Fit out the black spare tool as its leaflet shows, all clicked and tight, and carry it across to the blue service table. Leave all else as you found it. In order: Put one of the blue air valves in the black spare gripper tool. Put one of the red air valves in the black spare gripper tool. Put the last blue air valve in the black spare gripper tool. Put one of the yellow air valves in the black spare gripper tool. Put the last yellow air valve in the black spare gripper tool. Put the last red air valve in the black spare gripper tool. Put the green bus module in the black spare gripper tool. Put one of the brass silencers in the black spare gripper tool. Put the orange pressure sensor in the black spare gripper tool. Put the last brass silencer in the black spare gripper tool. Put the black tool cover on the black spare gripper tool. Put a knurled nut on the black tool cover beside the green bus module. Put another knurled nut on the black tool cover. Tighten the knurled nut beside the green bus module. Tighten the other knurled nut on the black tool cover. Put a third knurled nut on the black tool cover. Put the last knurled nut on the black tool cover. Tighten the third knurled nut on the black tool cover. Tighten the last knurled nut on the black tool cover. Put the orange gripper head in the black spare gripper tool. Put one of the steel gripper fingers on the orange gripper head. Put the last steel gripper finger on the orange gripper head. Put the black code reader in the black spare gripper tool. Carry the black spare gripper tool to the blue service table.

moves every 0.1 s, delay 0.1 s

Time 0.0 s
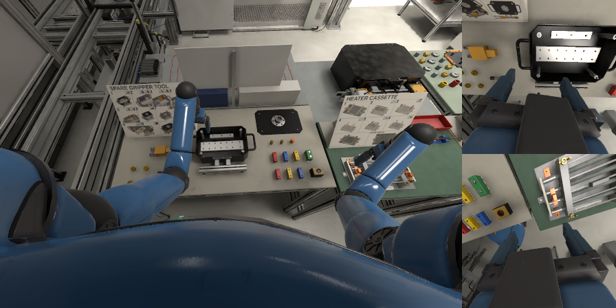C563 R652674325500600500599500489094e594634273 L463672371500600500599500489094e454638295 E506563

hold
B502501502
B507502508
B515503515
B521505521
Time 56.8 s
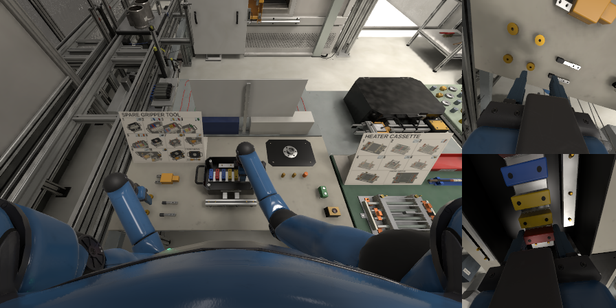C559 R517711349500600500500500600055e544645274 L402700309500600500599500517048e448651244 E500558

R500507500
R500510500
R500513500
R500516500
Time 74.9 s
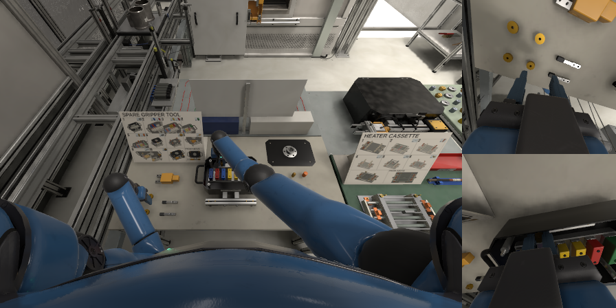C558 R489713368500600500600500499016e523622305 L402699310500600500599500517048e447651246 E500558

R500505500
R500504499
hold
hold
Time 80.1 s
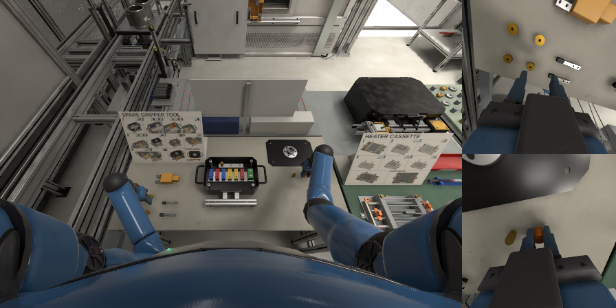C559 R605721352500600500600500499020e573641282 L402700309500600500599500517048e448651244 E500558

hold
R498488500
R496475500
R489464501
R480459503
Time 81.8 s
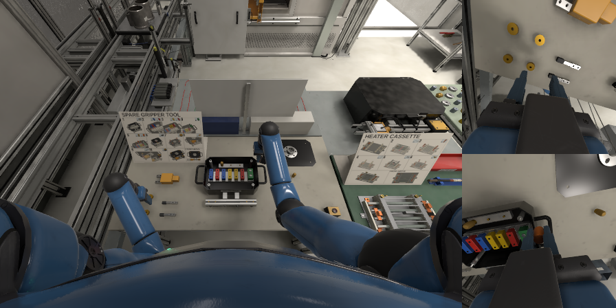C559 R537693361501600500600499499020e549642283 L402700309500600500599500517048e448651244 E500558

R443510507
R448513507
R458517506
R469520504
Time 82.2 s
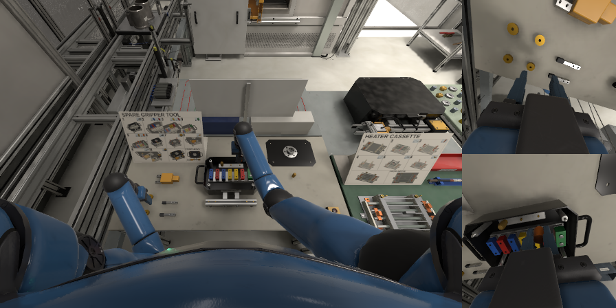C559 R512697365501600500600499499020e539637290 L402700309500600500599500517048e448651244 E500558

R481521502
R491519501
R497511501
R500503500
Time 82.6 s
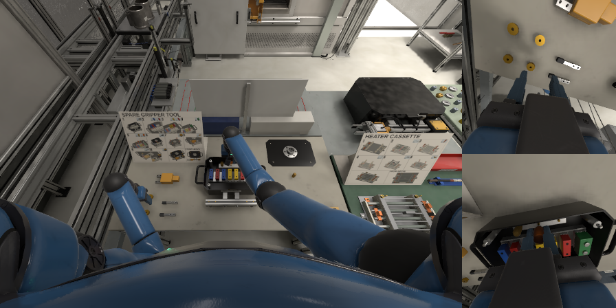C559 R503706366500600500600500499020e534633294 L402700309500600500599500517048e448651244 E500558

hold
hold
R500504500
R500508500
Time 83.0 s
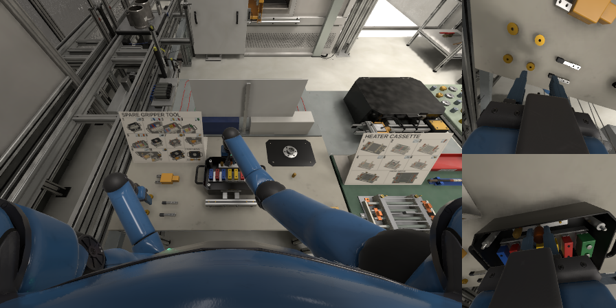C559 R502707366500600500600500499020e534633294 L402700309500600500599500517048e448651244 E500558

R500508500
R500507500
R500507500
R500507500
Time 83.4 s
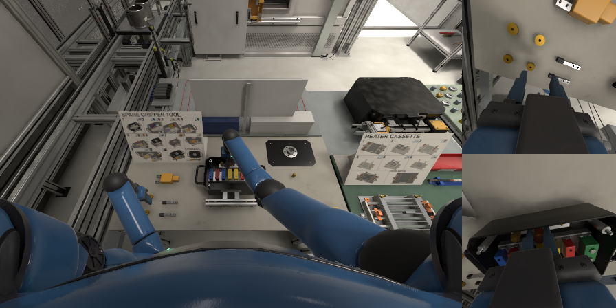C559 R502710366500600500600500499020e533632295 L402700309500600500599500517048e448651244 E500558

R500507500
R500510500
R501513500
R501516500
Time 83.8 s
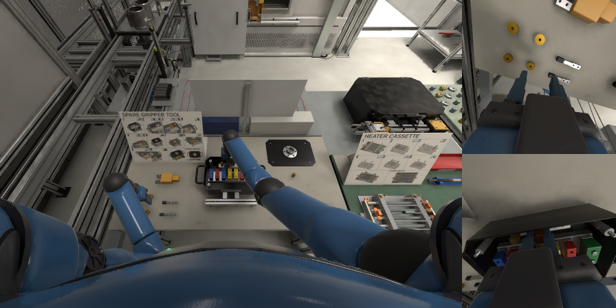C558 R502712367500600500600500499020e532631298 L402700310500600500599500517048e448651246 E500558

hold
R500516500
hold
hold
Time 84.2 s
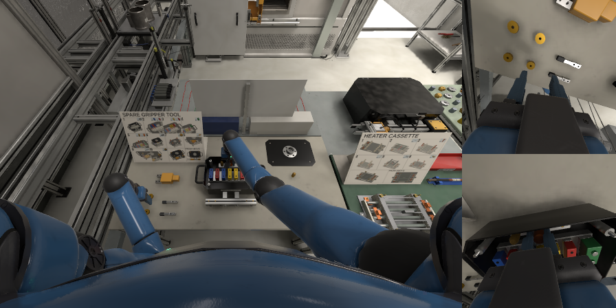C558 R502712368500600500600500499020e532631299 L402700310500600500599500517048e448651246 E500558

R500511500500500500518
R500506500
R500505500
hold
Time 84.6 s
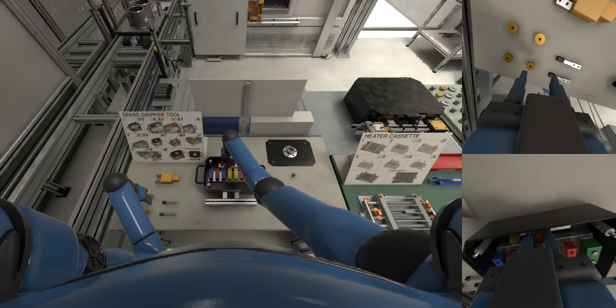C558 R502713366500600499600500499030e533631297 L402700309500600500599500517048e448651245 E500558

hold
hold
hold
hold
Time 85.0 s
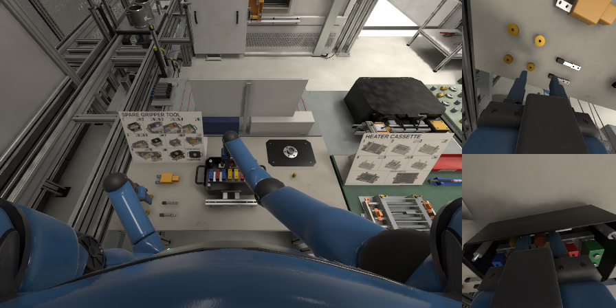C559 R502713366500600500600500499038e533631296 L402699309500600500599500517048e448651244 E500558

hold
hold
R500501502
hold
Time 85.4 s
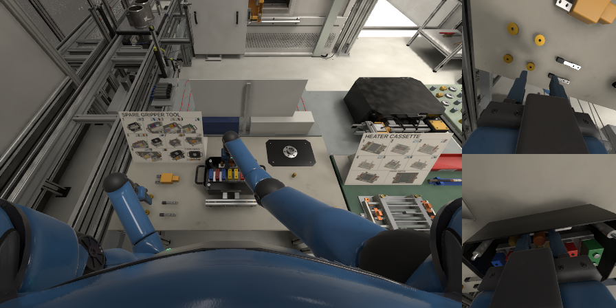C559 R502713366500600500600500499038e533631296 L402700309500600500599500517048e448651244 E500558

hold
R500500500
hold
hold
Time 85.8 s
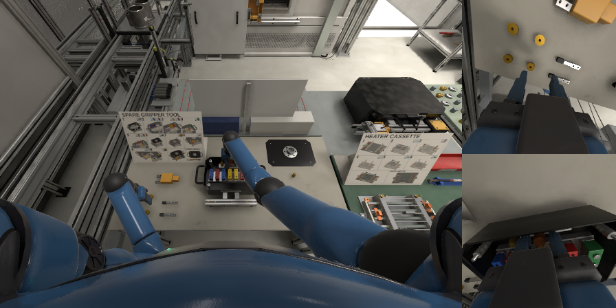C559 R502713366500600500600500499038e533631297 L402700309500600500599500517048e448651244 E500558

R500488500
R503476500
R510467498
R520464496
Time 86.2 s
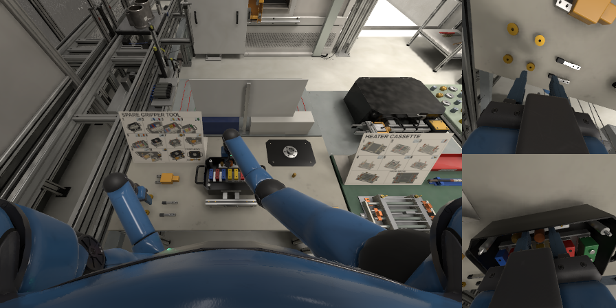C559 R503708366500600500600500499038e534632294 L402700309500600500599500517048e448651244 E500558

R536472494
R551484492
R558494491
R560499491
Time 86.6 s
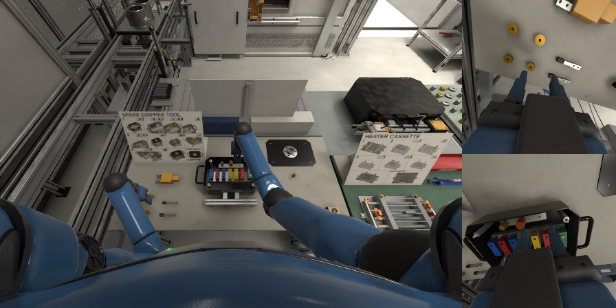C559 R521696364500600500600500499038e544640286 L402700309500600500599500517048e448651244 E500558

R560501490
R560501490
R559501490
R559502491
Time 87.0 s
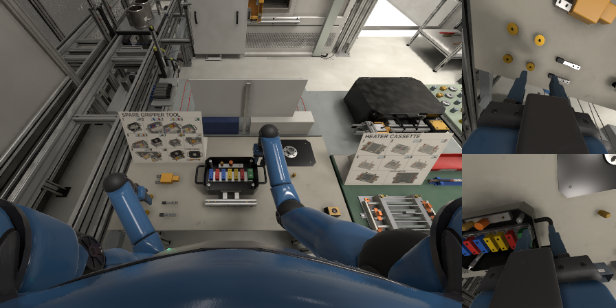C559 R547696359499600500600501499038e554644279 L402700309500600500599500517048e448651244 E500558

R560504491
R559506491
R555510492
R550514493
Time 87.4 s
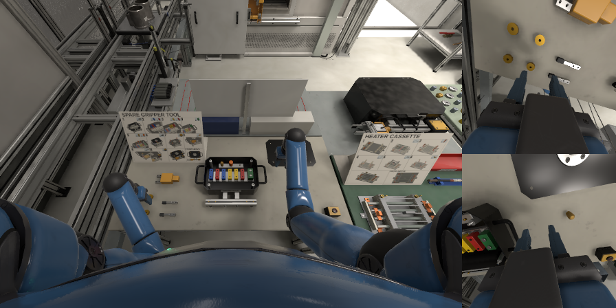C559 R569698356499600500600501499038e560645277 L402700309500600500599500517048e448651244 E500558

R539518494
R528520496
R517521498
R509518499
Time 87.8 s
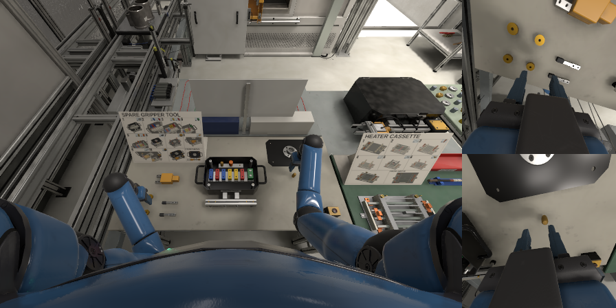C559 R587705353499600500600501499038e565644277 L402700309500600500599500517048e448651244 E500558

R504511499
hold
hold
hold
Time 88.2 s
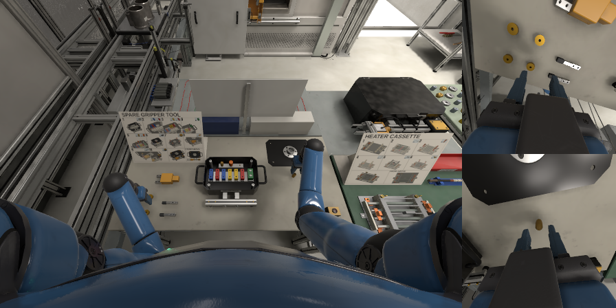C559 R590711353500600500600500499038e566644277 L402700309500600500599500517048e448651244 E500558

hold
hold
R500499499
hold
R500499499
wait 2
R500511500
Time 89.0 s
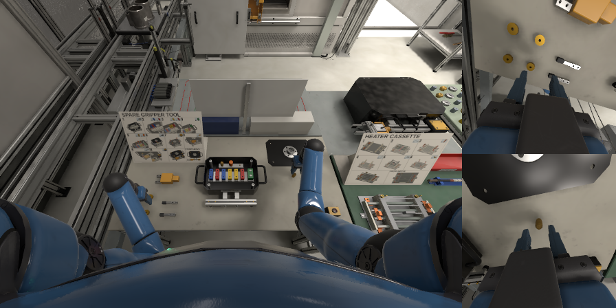C559 R590710352500600500600500499038e566644276 L402700309500600500599500517048e448651244 E500558

R500521500
R500524500
R500521500
R500512500
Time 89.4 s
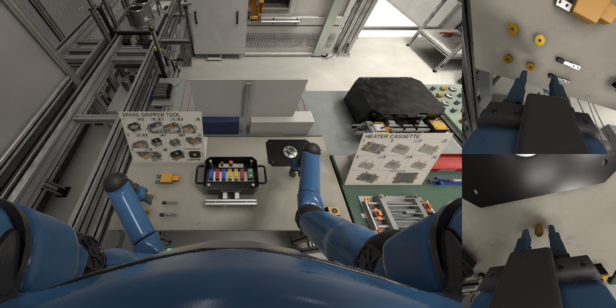C559 R590719352500600500600500499038e566644278 L402700309500600500599500517048e448651244 E500558

hold
hold
R499500499500500500469
hold
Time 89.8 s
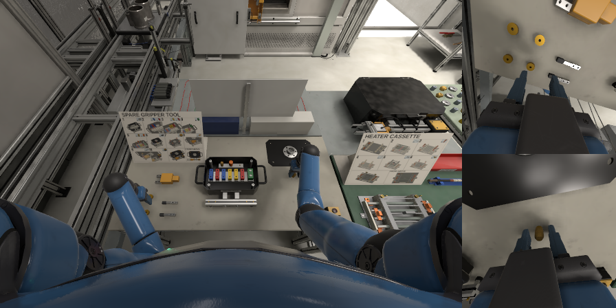C559 R590721352500600500600500499038e566644278 L402700309500600500599500517048e448651244 E500558

R500500500
hold
hold
hold
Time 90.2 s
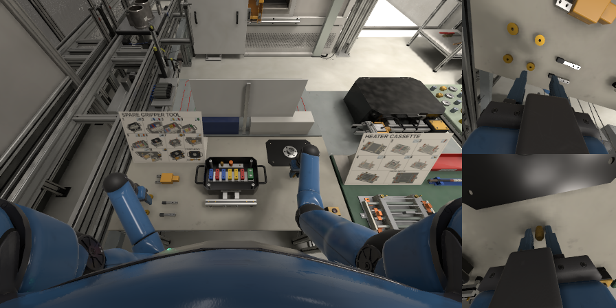C559 R590721352500600500600500499020e566644278 L402700309500600500599500517048e448651244 E500558

hold
hold
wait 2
R499489500
R498477500
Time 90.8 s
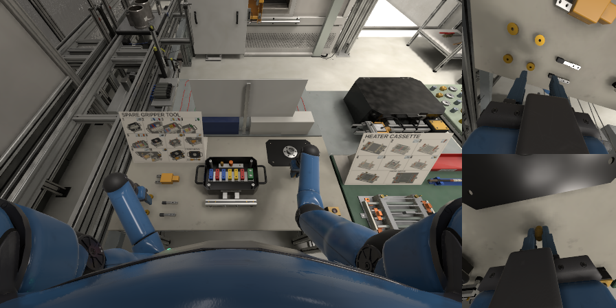C559 R590720352500600500600500499016e566644278 L402700309500600500599500517048e448651244 E500558

R493468501
R486462502
R474461504
R464463506
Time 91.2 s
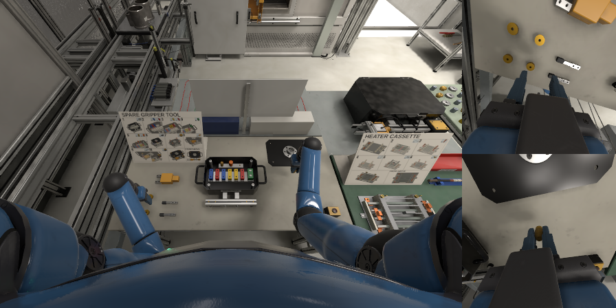C559 R583703354500600500600500499016e563645276 L402700309500600500599500517048e448651244 E500558

R455470508
R449479509
R446487510
R445493510
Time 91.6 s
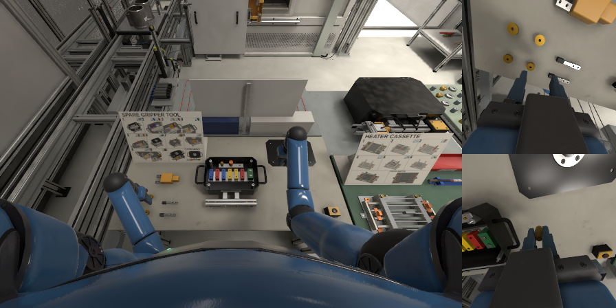C559 R565694357501600500600499499016e559645277 L402700309500600500599500517048e448651244 E500558

R444497509
R444499510
R444501510
R445502509
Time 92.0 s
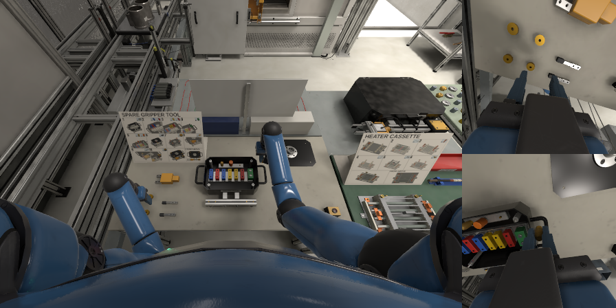C559 R540693361501600499600499499016e551643282 L402700309500600500599500517048e448651244 E500558

R449508508
R456515508
R467521506
R479524504
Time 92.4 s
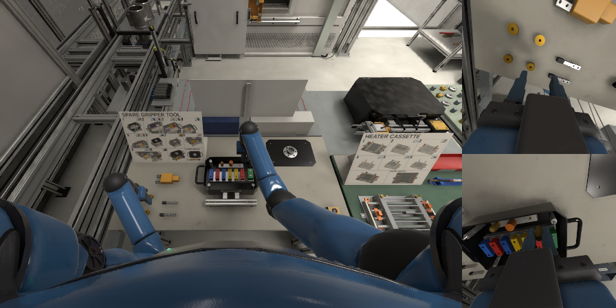C559 R518699365501600499600499499016e541638289 L402700309500600500599500517048e448651244 E500558

R490523502
R497519501
R500511499
R500503499
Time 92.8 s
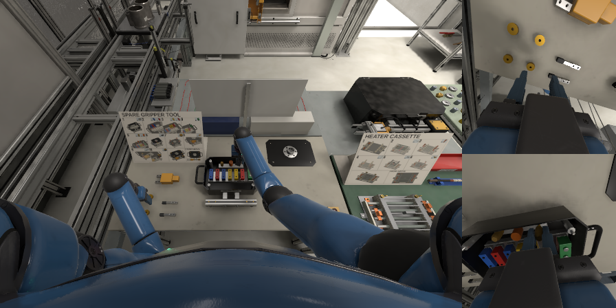C559 R515707366500600499600500499016e540636291 L402700309500600500599500517048e448651244 E500558

hold
hold
R500504500
R501508500
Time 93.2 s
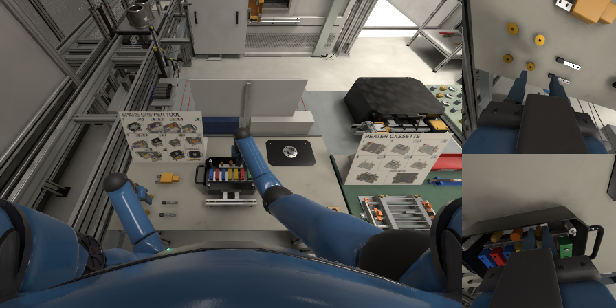C559 R515707366500600500600500499016e540636291 L402700309500600500599500517048e448651244 E500558

R501508500
R500506500
R500506500
R500506500
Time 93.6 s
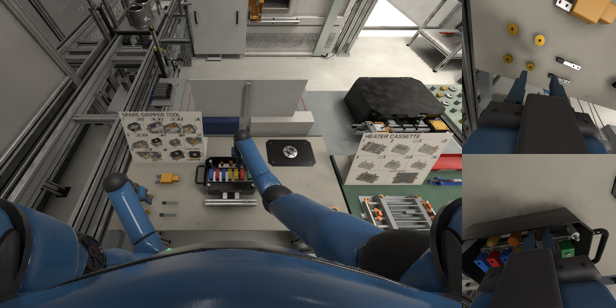C559 R515711366500600500600500499016e539636291 L402700309500600500599500517048e448651244 E500558

R500507500
R500510500
R500513500
R500515500
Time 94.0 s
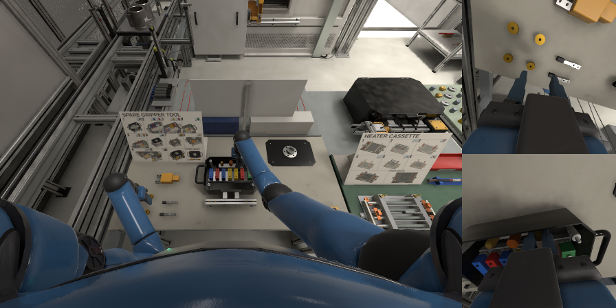C558 R515712367500600500600500499016e539635294 L402700310500600500599500517048e448651246 E500558

R500516500500500500500
hold
hold
hold
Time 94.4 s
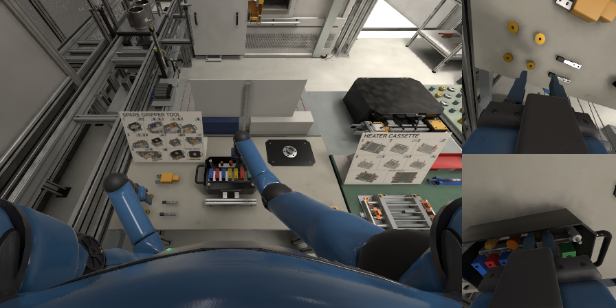C558 R515713368500600501600500499016e539635295 L402700310500600500599500517048e448651246 E500558

R500509499499500500518
R500505499
R500504499
hold
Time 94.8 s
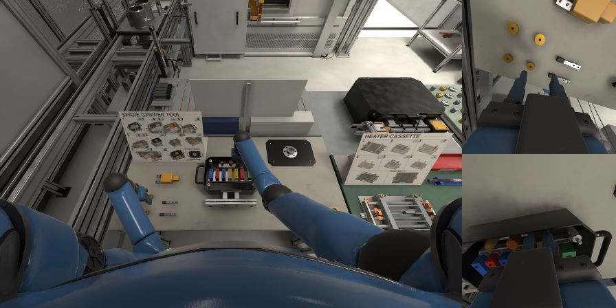C559 R515713366500600500600500499016e539636292 L402700309500600500599500517048e448651245 E500558

hold
hold
hold
R500499500
hold
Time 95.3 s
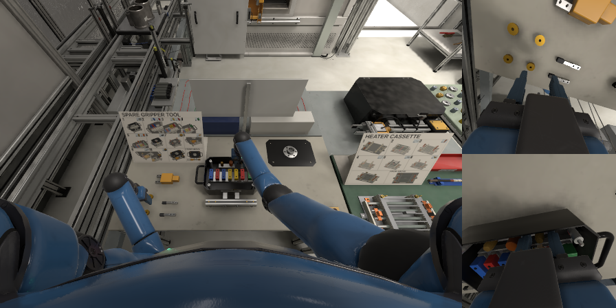C559 R515714366500600500600500499034e539636292 L402700309500600500599500517048e448651244 E500558

hold
hold
R501489500
R502478501501500500536
R507469502
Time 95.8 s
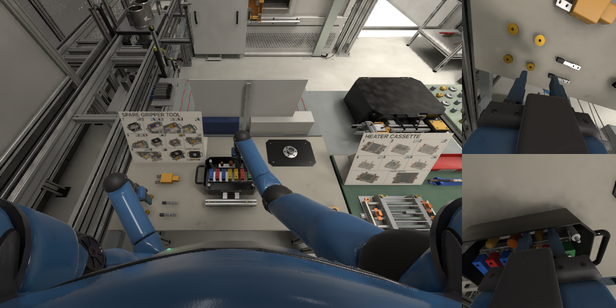C559 R515710366500600500600500499034e540636291 L402700309500600500599500517048e448651244 E500558

R515466504502500500500
R529471510505500500500
R542480515508500500500
R550490518510500500500
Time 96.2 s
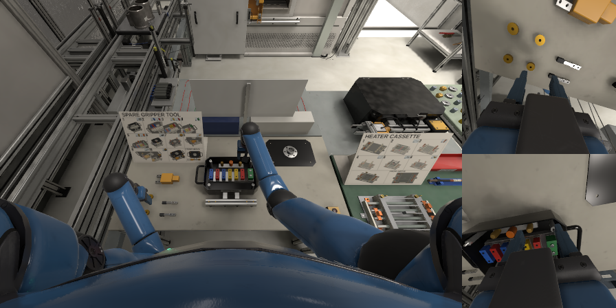C559 R524697369500600506600500499070e543638289 L402700309500600500599500517048e448651244 E500558

R553497520510500500500
R554500520510500499500
R554500519511500499500
R554500519511500500500
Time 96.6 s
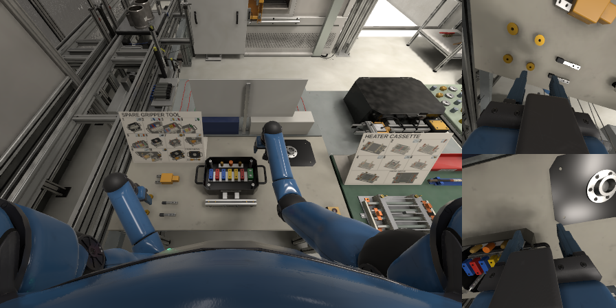C559 R547696378500598522600500499070e551641285 L402700309500600500599500517048e448651244 E500558

R553500519511500500500
R553502519511500499500
R553505519510501499500
R549507518510501500500
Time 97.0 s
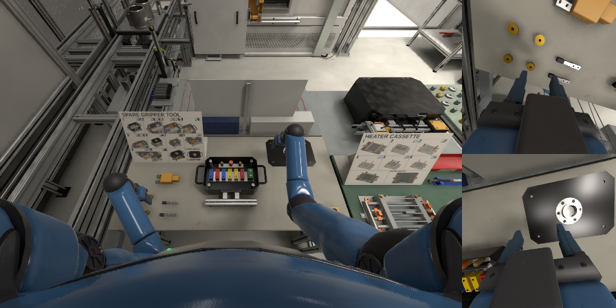C559 R571696386500593537600500499070e560641285 L402700309500600500599500517048e448651244 E500558

R543510516509500500500
R534514512507500500500
R525517509506500500500
R515519506
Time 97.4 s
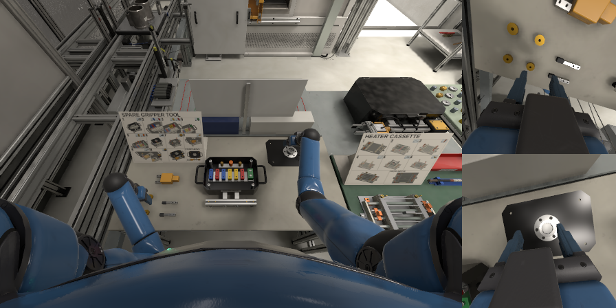C559 R589702392500588548600500499070e567639287 L402700309500600500599500517048e448651244 E500558

R508516503502500499500
R503510501
hold
hold
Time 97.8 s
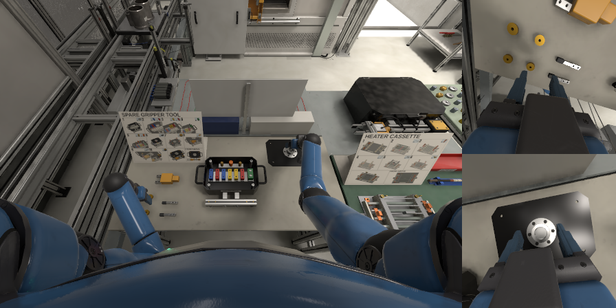C559 R593708393501587550600500499070e569637290 L402700309500600500599500517048e448651244 E500558

hold
R499508500
R500516500
R500519500
R500520500
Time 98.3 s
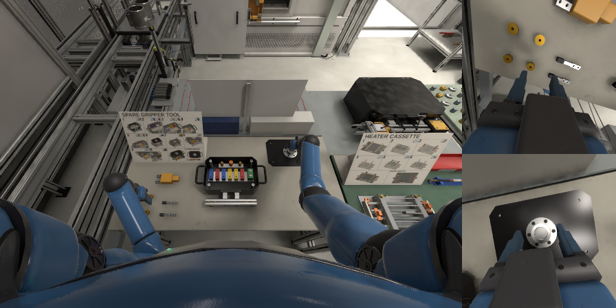C559 R592711394501587550600500499070e570637291 L402700309500600500599500517048e448651244 E500558

R500519500
R500515500
R500509499
hold
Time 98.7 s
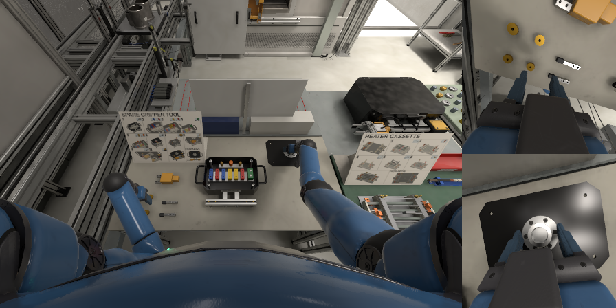C559 R592719394501587550600500499070e571634295 L402700309500600500599500517048e448651244 E500558

hold
R500500499500501501464
hold
R500500500500500500500
